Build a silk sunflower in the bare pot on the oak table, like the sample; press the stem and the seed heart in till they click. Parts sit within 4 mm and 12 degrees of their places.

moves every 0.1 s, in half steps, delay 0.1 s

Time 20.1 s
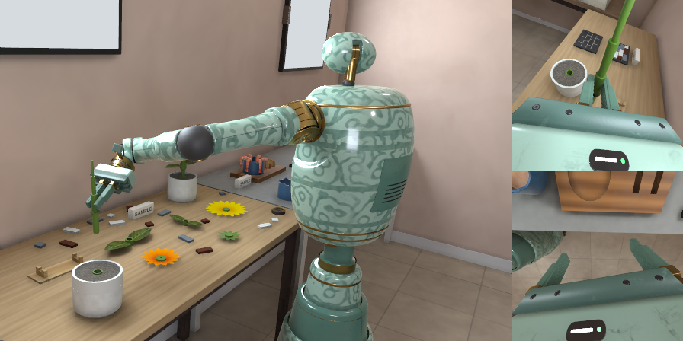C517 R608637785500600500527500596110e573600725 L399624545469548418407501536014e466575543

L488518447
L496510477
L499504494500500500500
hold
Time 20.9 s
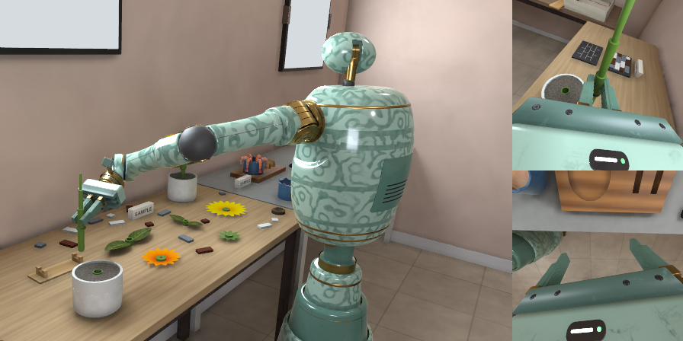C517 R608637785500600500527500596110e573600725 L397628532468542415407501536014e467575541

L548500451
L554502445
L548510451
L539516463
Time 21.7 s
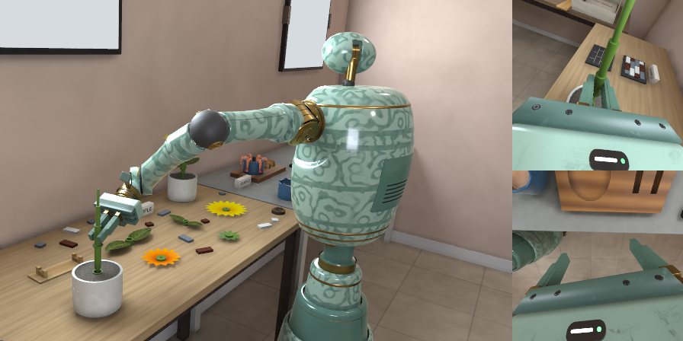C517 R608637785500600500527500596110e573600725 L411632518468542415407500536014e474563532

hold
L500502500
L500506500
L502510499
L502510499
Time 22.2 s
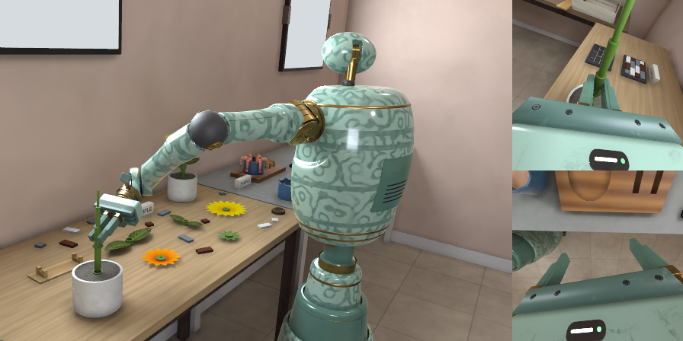C517 R608637785500600500527500596110e573600725 L411633518468542415407500536014e474564532

L500510500
L500510500
L500510500
L502510499
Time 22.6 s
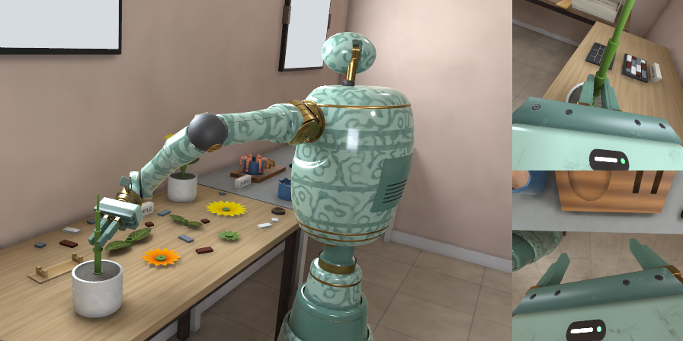C517 R608637785500600500527500596110e573600725 L411636518468542415407500536014e473565533

L502510499
L502510499
L500510500
L500510500
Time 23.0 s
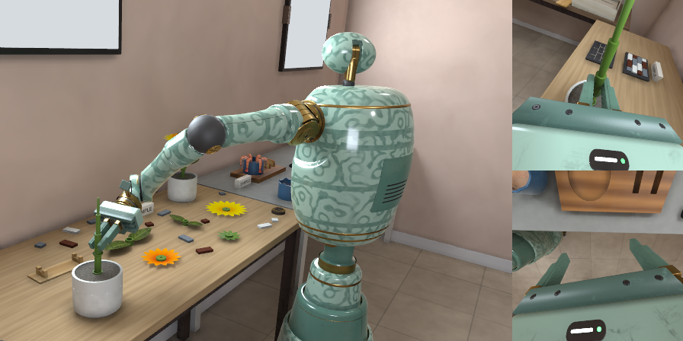C517 R608637785500600500527500596110e573600725 L411638518468542415407500536014e473567534

L502510499
L502510499
L502510499
L502510499
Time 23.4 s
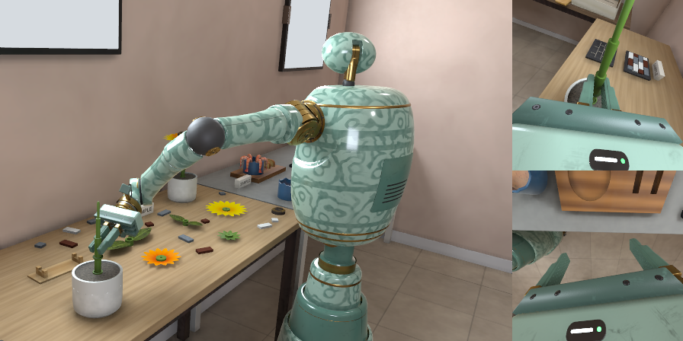C517 R608637785500600500527500596110e573600725 L411640518468542415407500536014e472568534

L502510499
L502510499
L502516499
L499520498
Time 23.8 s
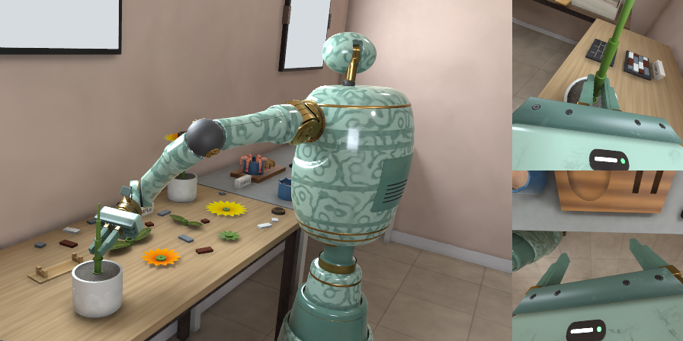C517 R608637785500600500527500596110e573600725 L411641518467542415407500536014e472569535

L501524497
L501528497
L501530497
L498504497502500499500
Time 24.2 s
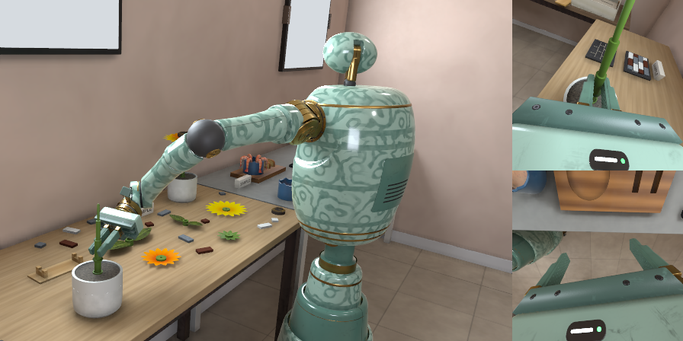C517 R609638786500600500527500596110e573600725 L411642518467541415407500536014e471570535

L498506497503500498500
hold
hold
hold
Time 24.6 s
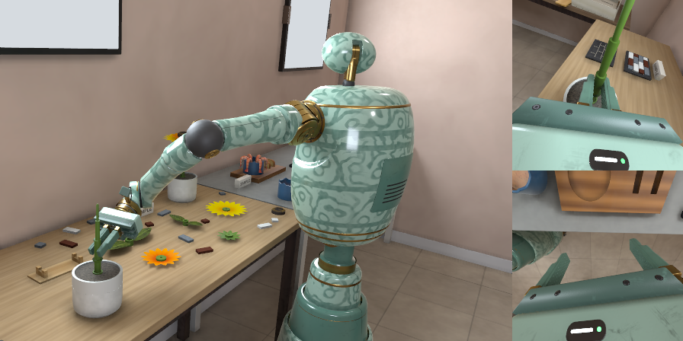C517 R608637785500600500527500596110e573600725 L411642518468541415407500536014e472570535

L501504497
L502504496
L503500498503500498500
L503498498
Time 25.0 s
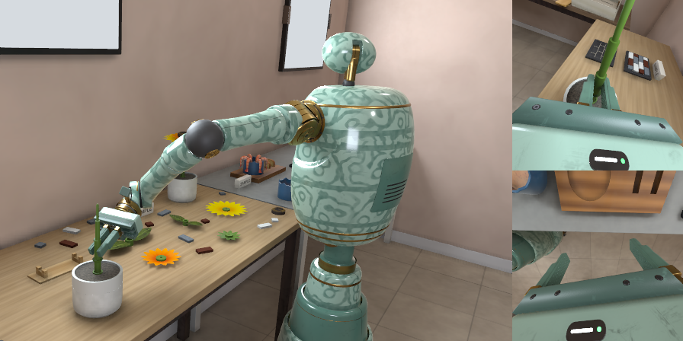C517 R608637785500600500527500596110e573600725 L411642518468541415407500536014e472570535

hold
hold
L502498499500500500500
hold
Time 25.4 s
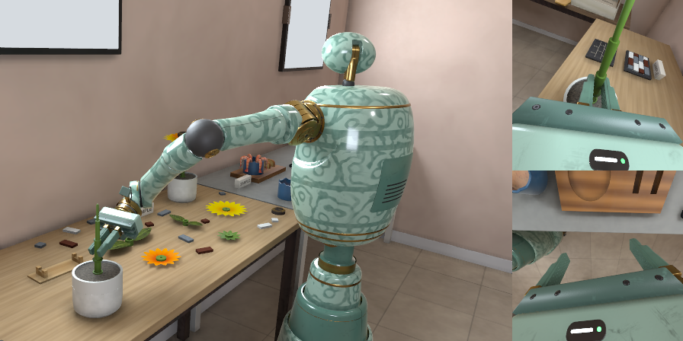C517 R608637785500600500527500596110e573600725 L411642518467541415407500536014e472569535

hold
hold
L502498499500500500518
hold
hold
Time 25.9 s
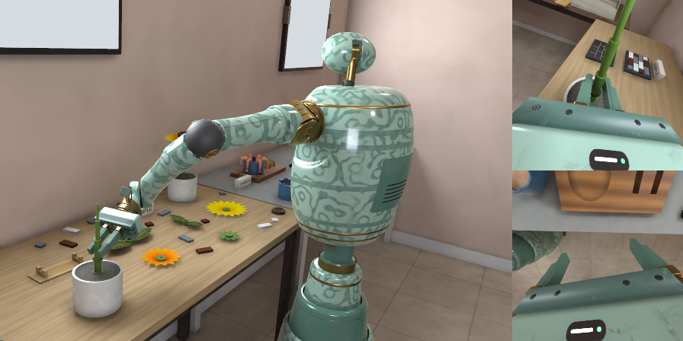C517 R608637785500600500527500596110e573600725 L411642518467541415407501536032e472570535

hold
hold
L504492511503500501500
L513482530
L521474548502498499500
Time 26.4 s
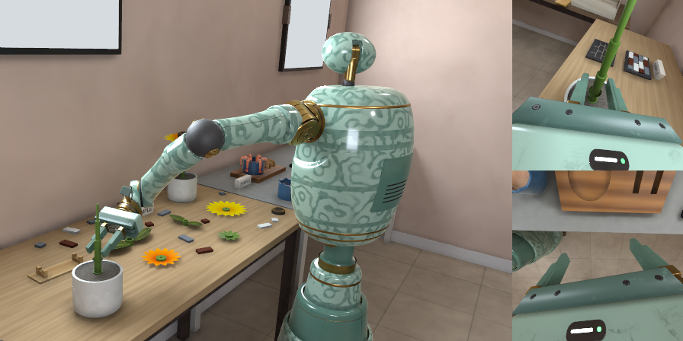C517 R608637785500600500527500596110e573600725 L411641519467542415407500536032e472569535

L524470560502498499505
L523468579503500498500
L523468603505502497513
L519472616509504495500
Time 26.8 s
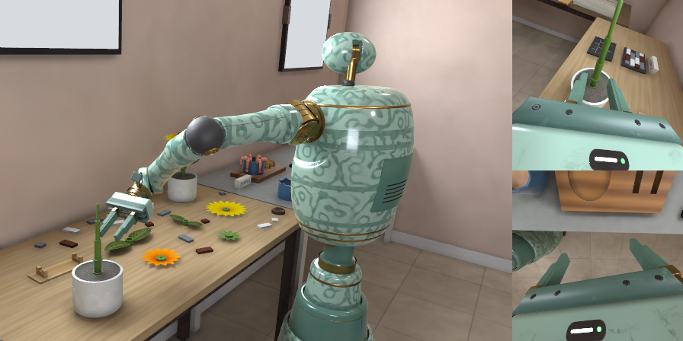C517 R608637785500600500527500596110e573600725 L416635533468544416407500536037e472568535

L511480623513504495505
L504490627515504494500
L500500627515504494500
L497510629515506494500e463538575
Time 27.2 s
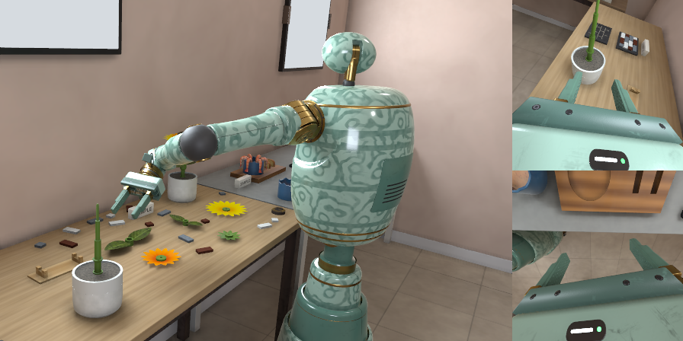C517 R608637785500600500527500596110e573600725 L419630559467552422408500539055e467576542

L496520628515506494500e460518586
L496526628515506494500e461506592
L495534623515506494500e469508594
L494546617515506494500e481522590
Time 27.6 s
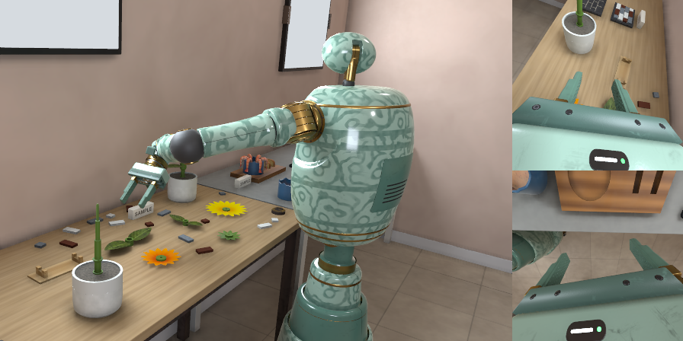C517 R608637785500600500527500596110e573600725 L418635587467563429410500543055e459581561

L494560612517506493500
L493578599517506493500
L491594584517506493500
L490598554513506495500
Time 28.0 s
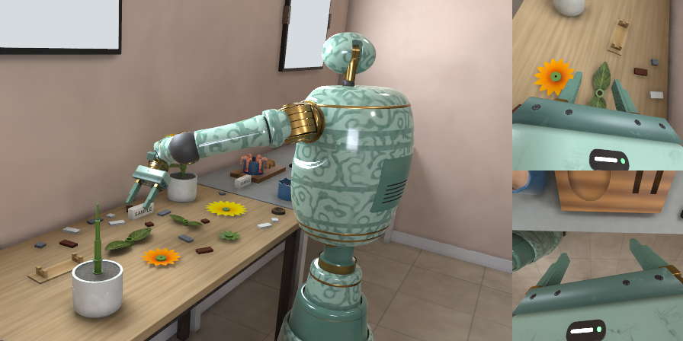C517 R608637785500600500527500596110e573600725 L416648612468572438411501546055e456589581

L489594520508504498500
L491570501
L494538494503502498500
L499514494502502499500
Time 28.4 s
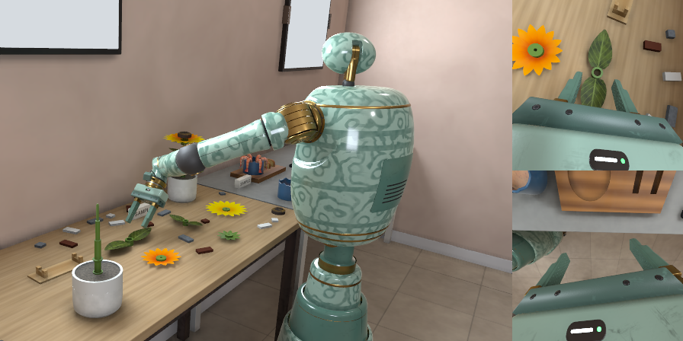C517 R608637785500600500527500596110e572600725 L414666620469576443412500548055e460599591

L500504496
hold
hold
hold
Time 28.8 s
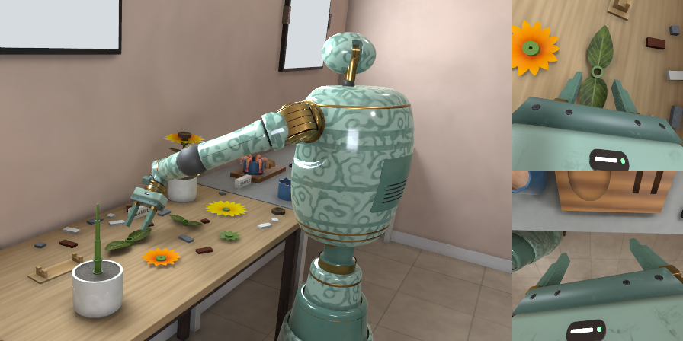C517 R608637785500600500527500596110e573600725 L413668619469576443413501549055e461599590

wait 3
L502498499
hold
hold
L500502496
L494516485
L489530477
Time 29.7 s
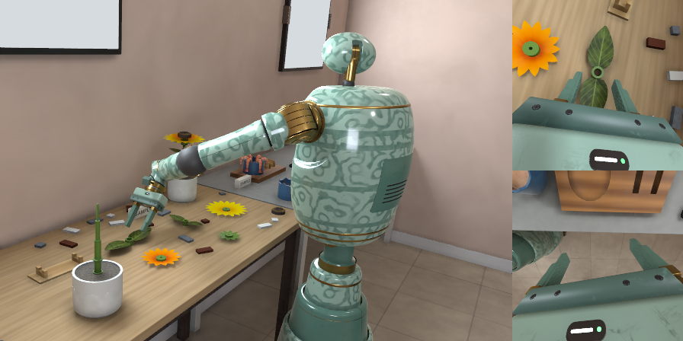C517 R608637785500600500527500596110e573600725 L413669618469576443413500549055e461599590

L487536473
L488530475
L493520483
L498510492
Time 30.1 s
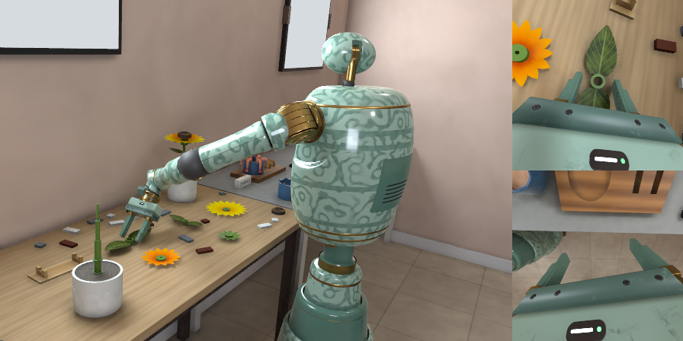C517 R608637785500600500527500596110e573600725 L410676613469576443413501549055e462602589

hold
hold
L500498500500500500466
hold
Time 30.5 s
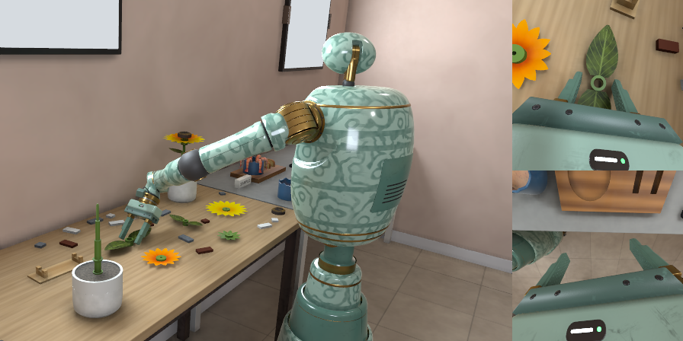C517 R608637785500600500527500596110e573600725 L410677612469576443413501549054e462602589

hold
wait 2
L500500500500500500493
hold
L500500500502500499504
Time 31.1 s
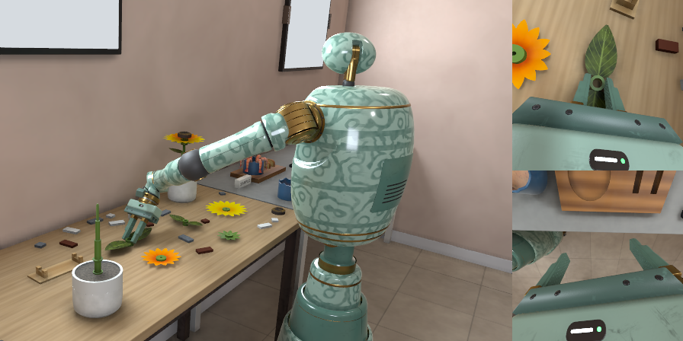C517 R608637785500600500527500596110e573600725 L410677612469576443413501549026e462602589

hold
hold
hold
L502476499
L502450499
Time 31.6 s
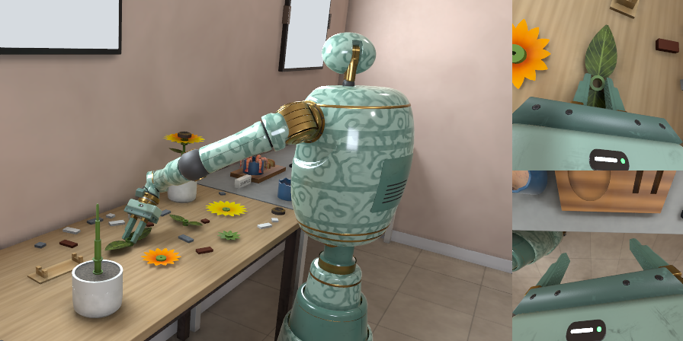C517 R608637785500600500527500596110e573600725 L410677612469577444413501549026e462602589

L499420494500498500500
L499400491498496501500
L500386484498494501500
L498382473499492498500
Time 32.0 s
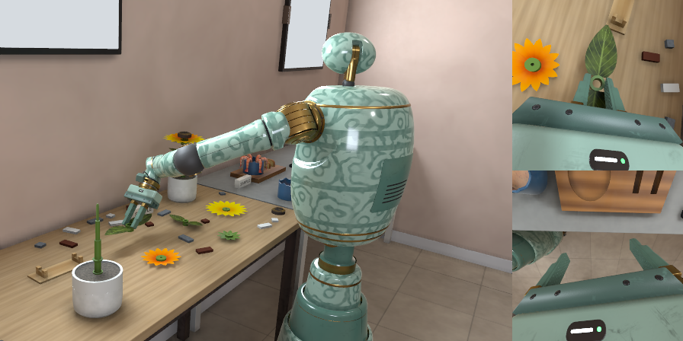C517 R608637785500600500527500596110e573600725 L410661612469577444412500548026e459595582

L497384463499490498500
L494388455499488498500
L492392442497488499500
L491396433498490501500
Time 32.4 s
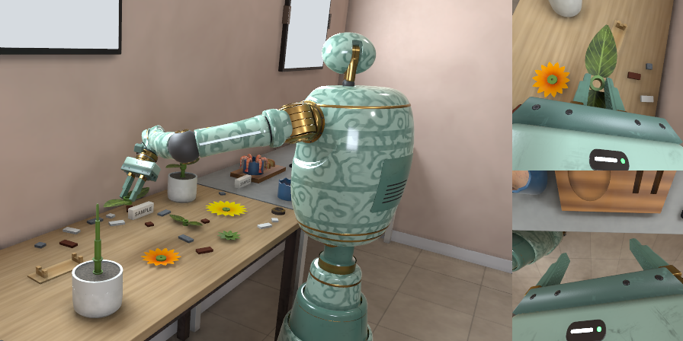C517 R608637785500600500527500596110e573600725 L409636604473577442409500543026e456583572

L491402422500490500500e507434440
L491410413499490498500e513434439
L489420405499490498500
L488432400500490500500
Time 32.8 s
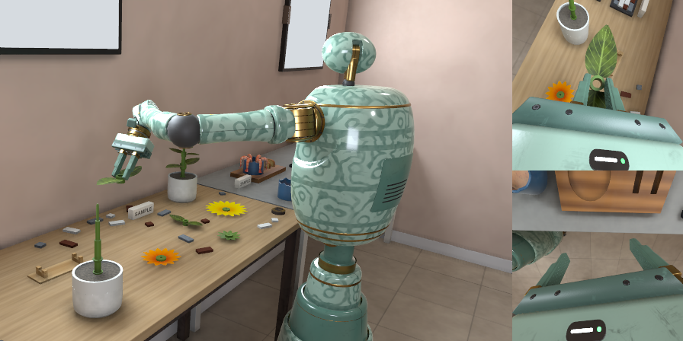C517 R608637785500600500527500596110e573600725 L407614588477577440407500536026e457570559

L488442396498490501500
L487452390498490501500
L485468384498490501500
L487488383500492500500
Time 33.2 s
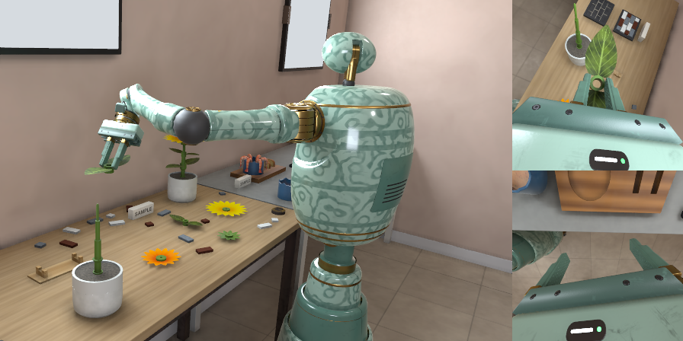C517 R608637785500600500527500596110e573600725 L405601565482577439404500529026e463565546

L488508400500496500500
L490518420498498501500
L495516452
L498508480
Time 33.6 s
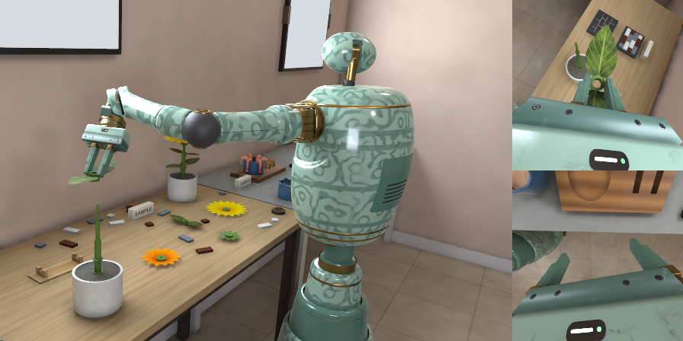C517 R608637785500600500527500596110e573600725 L402602543485577438403501525026e470564537

L500502496
hold
hold
L511500475
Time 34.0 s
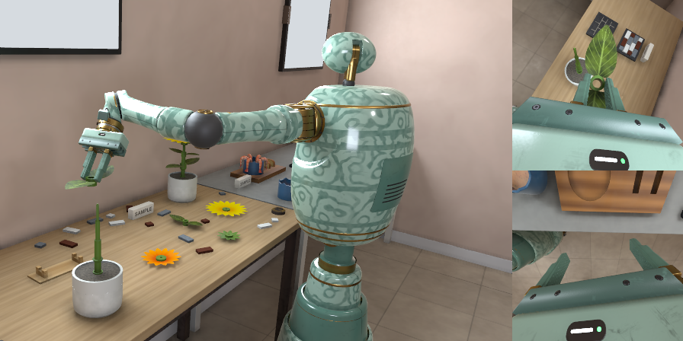C517 R608637785500600500527500596110e573600725 L402603541485577438403501525026e471564536

L524500449
L534498427
L539500420
L533506430e548498458
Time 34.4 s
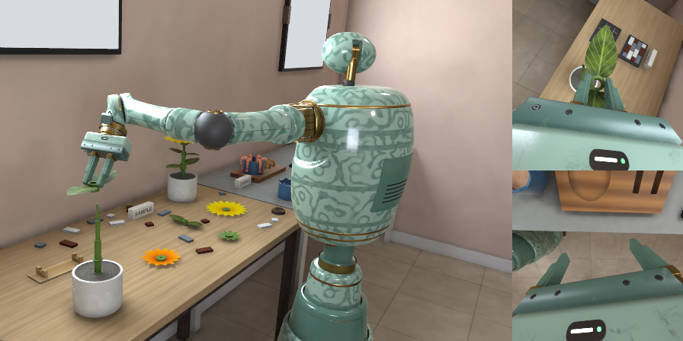C517 R608637785500600500527500596110e573600725 L407603529484577438403500525026e477563529

L525514448e538500471
L513524474e521498485
L504530491e509500495
L501540497e500502500
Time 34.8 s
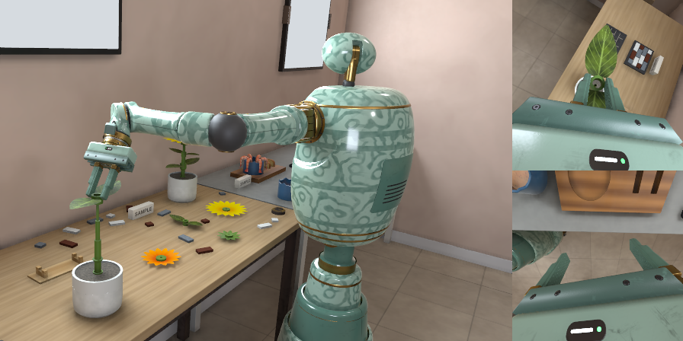C517 R608637785500600500527500596110e573600725 L412608519485577438403501525026e485562523

L502550499e497502502
L500554500e493506504
L500556500
L501554502
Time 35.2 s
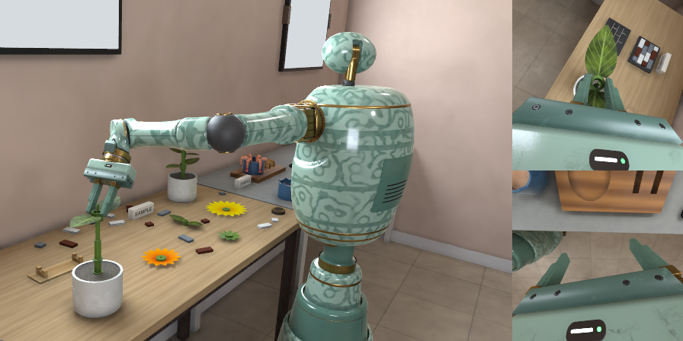C517 R608637785500600500527500596110e573600725 L412619519485577438403501524026e484563523

L500552500
L500538500
L501522502
L503508501
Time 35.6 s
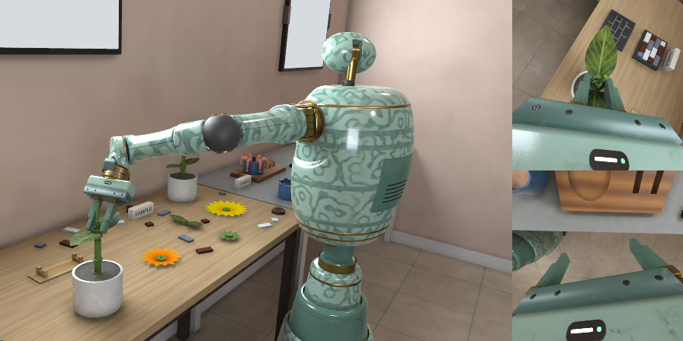C517 R608637785500600500527500596110e573600725 L412629519485577438403501524026e482564525

L502500499
hold
hold
L500500500
L500504500
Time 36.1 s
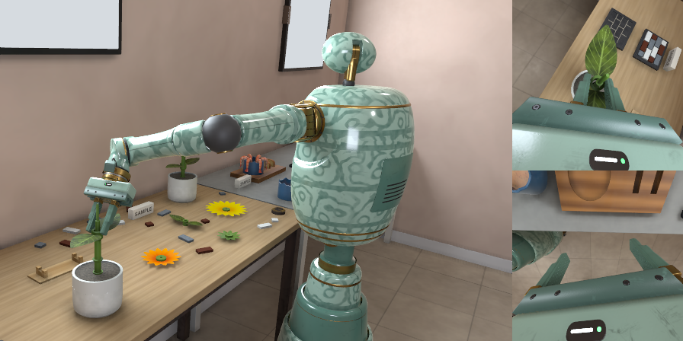C517 R608637785500600500527500596110e573600725 L412629519485577438403501524026e482564525

L500508500
L500510500
L502510499
L502510499
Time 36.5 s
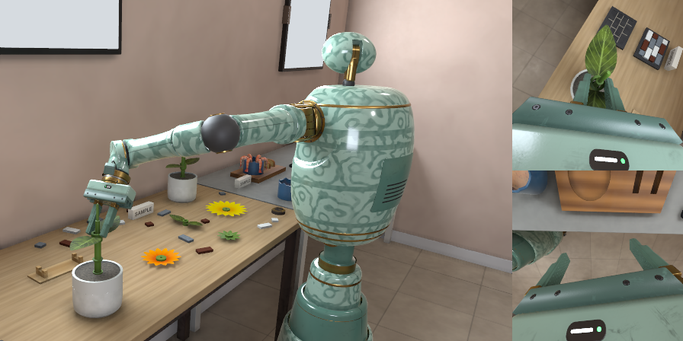C517 R608637785500600500527500596110e573600725 L411631519485577438403501524026e481564525

L499512498
L499512498
L501510497
L499510498
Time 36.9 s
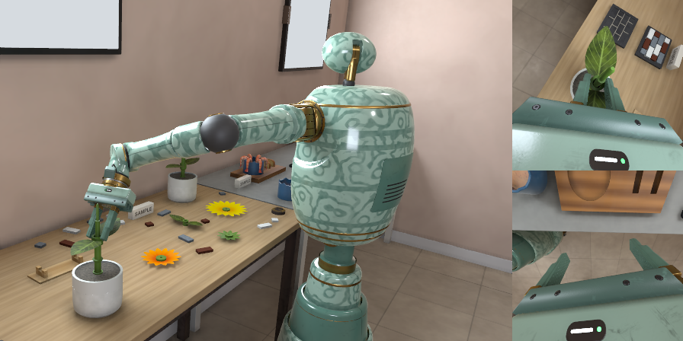C517 R608637785500600500527500596110e573600725 L412634519485577438403501524026e481564526

L499512498
L501512497
L501510497
L501510497
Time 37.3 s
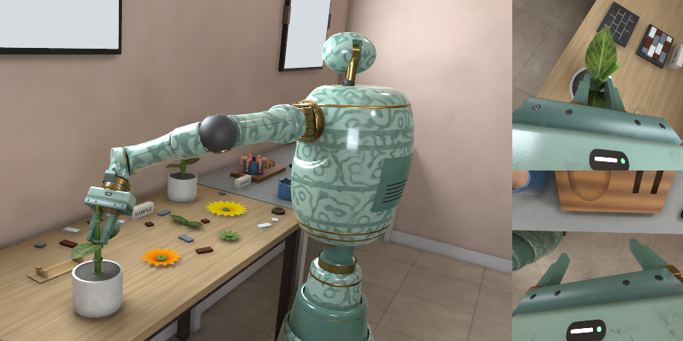C517 R608637785500600500527500596110e573600725 L412636520485577438403501524026e480564527

L499512498
L499512498
L499510498
L501510497
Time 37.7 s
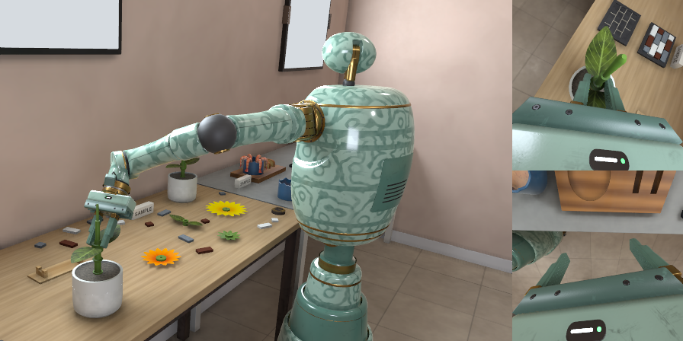C517 R608637785500600500527500596110e573600725 L412638520485577438403501524026e479565527

L501512497
L499512498
L499512498
L501512497
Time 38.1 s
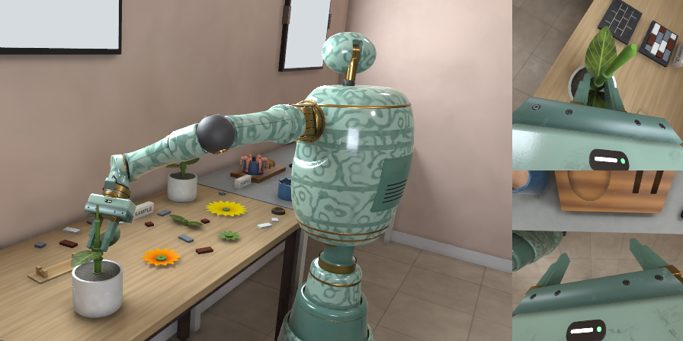C517 R608637785500600500527500596110e573600725 L412641520485577438403501524026e478565528

L501510497
L499510498
L499510498
hold
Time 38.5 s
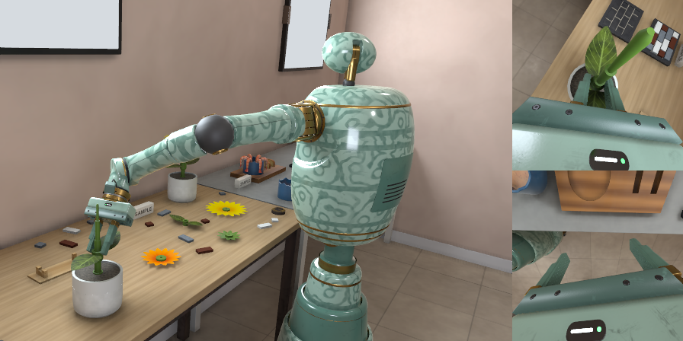C517 R608637785500600500527500596110e573600725 L412643520485577438403501524026e478565529

L501504497
hold
hold
L499500498
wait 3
L500500500
hold
